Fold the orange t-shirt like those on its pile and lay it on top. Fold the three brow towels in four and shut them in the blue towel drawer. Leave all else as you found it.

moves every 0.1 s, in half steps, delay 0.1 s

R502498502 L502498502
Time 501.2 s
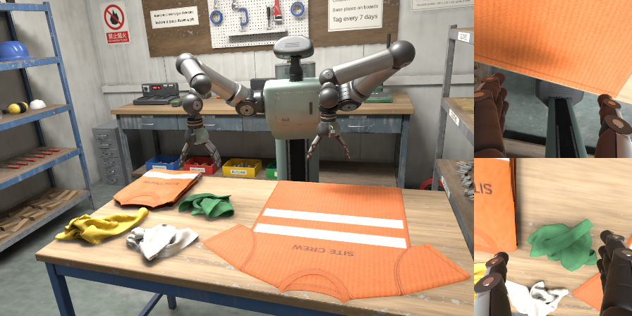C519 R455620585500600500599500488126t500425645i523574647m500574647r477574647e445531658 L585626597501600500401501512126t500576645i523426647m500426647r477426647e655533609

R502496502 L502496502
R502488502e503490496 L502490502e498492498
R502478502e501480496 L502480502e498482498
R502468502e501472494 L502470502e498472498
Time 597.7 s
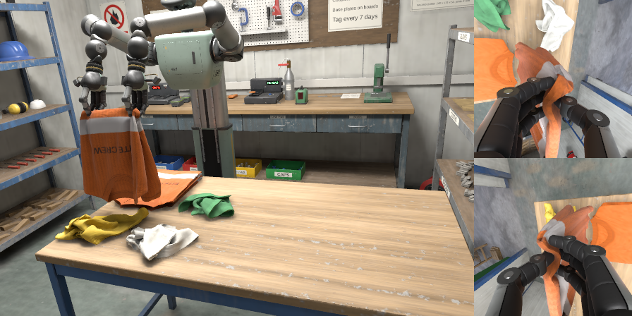C519 R362562578486591460530542586002t500494642i523503644m500513648r477504644e345483676 L406562563486591460470458414004t500508643i523493645m500486646r477492645e480483627

R510534502 L510534502
R510534502 L510534502
R509534506 L511534506
R510534512 L512534510
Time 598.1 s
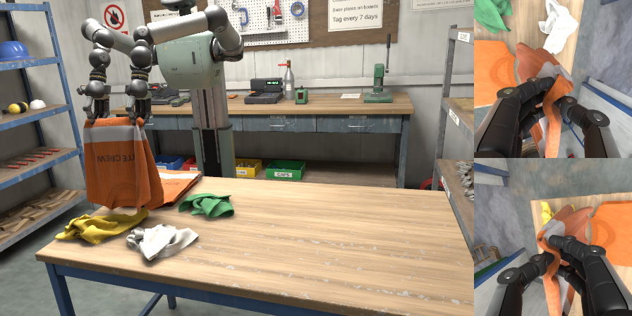C519 R364570577486591460529542586002t500494642i523503644m500513648r477504644e345487674 L408570563486591460471458414004t500508643i523493645m500486646r477492645e482487625

R511534520 L514536521500498500500
R513536529500498500500 L513536529
R514538535 L514536535
R513540541 L515538541
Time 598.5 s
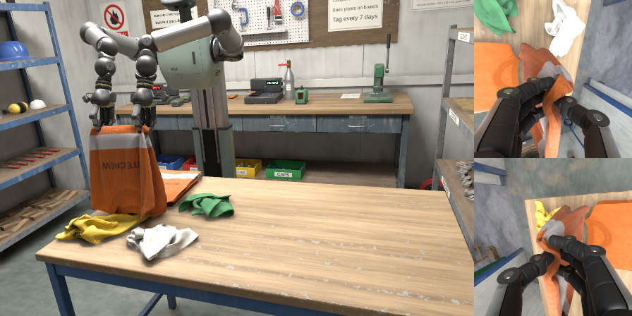C519 R367578582487591460529542586002t500494642i523503644m500513648r477504644e343490674 L410578567487591460471458414004t500508643i523493645m500486646r477492645e485491623

R516540548 L516540548e515512495
R515540552e484510507 L517542552e513512494
R517540554 L519542554e513514494
R516542556 L518542556
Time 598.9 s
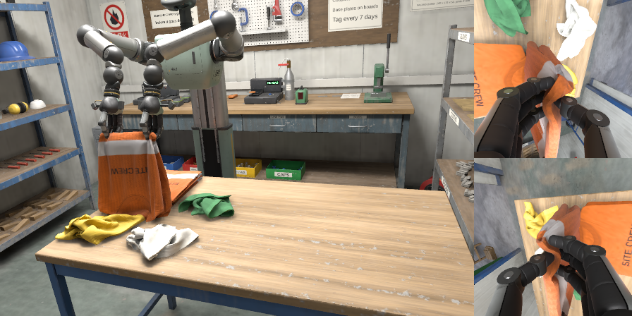C519 R370587592487591460528542586002t500494642i523503644m500513648r477504644e338493675 L414587577487591460471458414004t500508643i523493645m500486646r477492645e489493622

R518542558 L518540556
R518544558 L518542558
R516542556 L516542558
R516540556 L516540556
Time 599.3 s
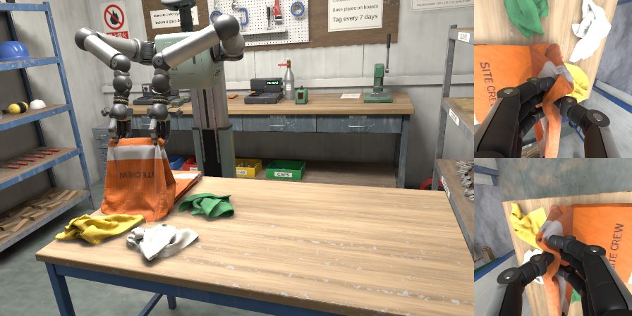C519 R373597604487591460529542586002t500494642i523503644m500513648r477504644e335496677 L417597589486591460472458414004t500508643i523493645m500486646r477492645e492496621

R515540553 L517540552
R515538550 L518538548
R516538546 L516538546500498500500e492518497
R516538544 L515538543e486518498
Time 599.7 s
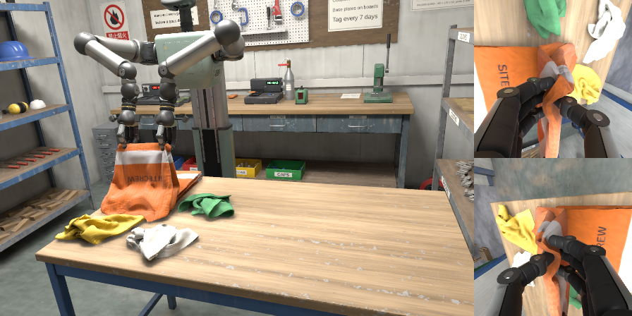C519 R377606615487591460528542586002t500494642i523503644m500513648r477504644e333500677 L421606600487591460472458414004t500508643i523493645m500486646r477492645e493501620

R515538543e503520492 L514540545
R514540545e506522491 L516540548
R516540546e506524491 L516540546
R516540546 L518542546
